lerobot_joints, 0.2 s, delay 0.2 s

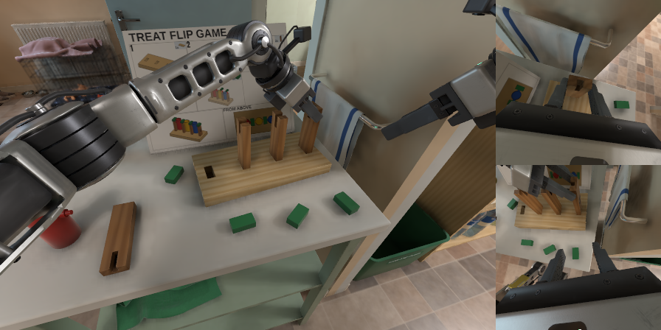R joints 68 82 -40 127 -84 80 15, 400 -274 194, 49 30 -82, 52 -86 0, 52. L joints 83 -5 -68 53 -93 61 -23, 561 -186 137, 19 -69 -70, -96 -26 0, 39. Torso joints 346. Base. Camera 123 -7 377, 74 -6 -67, -9 -100 0
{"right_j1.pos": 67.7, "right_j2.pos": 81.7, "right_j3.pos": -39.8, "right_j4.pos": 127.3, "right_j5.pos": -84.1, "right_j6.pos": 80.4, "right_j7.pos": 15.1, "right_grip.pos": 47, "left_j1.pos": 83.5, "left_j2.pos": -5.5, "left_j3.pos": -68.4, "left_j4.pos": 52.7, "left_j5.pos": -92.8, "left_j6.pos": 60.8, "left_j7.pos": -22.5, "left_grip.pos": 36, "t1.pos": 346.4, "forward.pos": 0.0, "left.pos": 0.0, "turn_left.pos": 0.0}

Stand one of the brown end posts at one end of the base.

{"right_j1.pos": 67.7, "right_j2.pos": 81.7, "right_j3.pos": -39.8, "right_j4.pos": 127.3, "right_j5.pos": -84.1, "right_j6.pos": 80.4, "right_j7.pos": 15.1, "right_grip.pos": 47, "left_j1.pos": 82.8, "left_j2.pos": -5.3, "left_j3.pos": -68.7, "left_j4.pos": 52.8, "left_j5.pos": -93.0, "left_j6.pos": 60.3, "left_j7.pos": -22.7, "left_grip.pos": 47, "t1.pos": 346.4, "forward.pos": -0.2, "left.pos": 0.0, "turn_left.pos": 0.0}
